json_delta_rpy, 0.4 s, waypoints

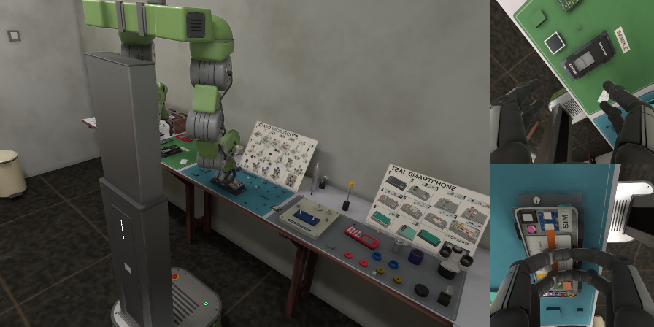R 370 -12 28, 1 8 -100, -100 0 -1, 0, tips 19 -6 129, 18 5 127, -18 6 130, -18 -6 130. L 362 489 149, 0 0 -100, 81 -58 0, 93, tips 19 55 147, 18 -55 147, -18 -55 146, -18 55 147. Base. Camera -614 -896 807, 71 55 -45, 64 -77 7

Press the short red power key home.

{"right": {"position": {"x": 17.0, "y": -49.3, "z": 31.7}, "rotation": {"roll": 0.0, "pitch": 0.5, "yaw": 0.1}, "grip": 0.15, "thumb": {"thumb_x": 0.0, "thumb_y": -11.9, "thumb_z": 3.0}, "index": {"index_x": 0.0, "index_y": 11.9, "index_z": 3.3}, "middle": {"middle_x": 0.0, "middle_y": 11.3, "middle_z": 0.2}, "ring": {"ring_x": 0.0, "ring_y": -11.6, "ring_z": 0.6}}, "left": {"position": {"x": 26.7, "y": -44.3, "z": 10.2}, "rotation": {"roll": -0.1, "pitch": 0.2, "yaw": 2.0}, "grip": 0.66, "thumb": {"thumb_x": 0.0, "thumb_y": -6.5, "thumb_z": 0.0}, "index": {"index_x": 0.0, "index_y": 8.7, "index_z": 0.0}, "middle": {"middle_x": 0.0, "middle_y": 10.1, "middle_z": 0.0}, "ring": {"ring_x": 0.0, "ring_y": -9.5, "ring_z": 0.0}}, "base": {"forward": 0.0, "left": 0.1, "turn_left": 0.0}}
